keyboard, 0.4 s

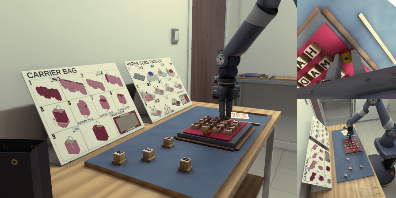R 299 278 990, 0 100 0, 85 0 53, 24. Base. Camera 337, 0 20 98, 100 1 0

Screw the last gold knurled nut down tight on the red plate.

> w1 e48 x24
